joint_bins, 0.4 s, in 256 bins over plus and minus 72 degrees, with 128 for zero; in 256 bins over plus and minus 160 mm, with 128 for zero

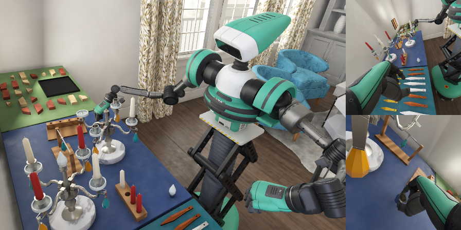R joints 5 33 32 77 50 -69 -41, 426 -569 53, 0 0 -100, 100 6 0, 13, tips 15 27 124, 15 66 125, 7 44 68, -10 40 60, -21 40 54. L joints 56 77 -36 78 123 -102 -54, 399 421 348, -23 -17 -96, -40 91 -6, 14, tips 16 -26 124, 15 -67 125, 6 -43 74, -10 -40 66, -21 -39 59. Torso joints 342. Base. Camera 897 590 891, -56 -64 -52, -78 62 9

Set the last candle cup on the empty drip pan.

131 129 133 142 135 116 130 0 128 128 128 128 128 128 128 128 126 128 129 127 128 128 127 128 128 128 128 128 128 128 35 128 128 128 128 128 128 128 128 128 128 128 128 128 128 128 128 128 128 128
